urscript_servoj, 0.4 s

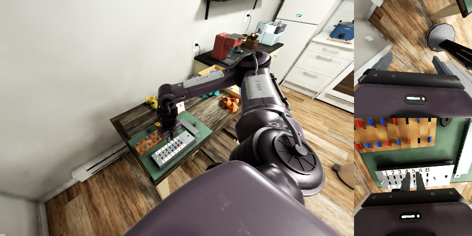R joints 99 60 -117 115 -71 -4 143, 407 -269 90, 0 0 -100, -2 -100 0, 14. L joints 154 38 -143 103 -76 44 89, 468 275 367, 0 0 -100, -74 -67 0, 110. Torso joints 844. Base. Head -42 48. Camera 113 -53 664, 50 -45 -74, -67 -75 0
servoj([1.7247, 1.0545, -2.0417, 2.0005, -1.2313, -0.0700, 2.5021]) # right
rq_move(223) # right
servoj([2.6887, 0.6600, -2.5024, 1.7891, -1.3226, 0.7592, 1.5534]) # left
rq_move(0) # left
set_torso([0.844])
set_base([0.000, 0.000, 0.0000])
set_head([-0.7298, 0.8354])

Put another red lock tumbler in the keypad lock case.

servoj([1.7415, 0.8674, -2.0872, 1.7250, -1.1715, 0.0488, 2.4253]) # right
servoj([2.7026, 0.6524, -2.5024, 1.7803, -1.3364, 0.7757, 1.5409]) # left
set_torso([0.837])
set_base([0.000, 0.000, -0.0001])
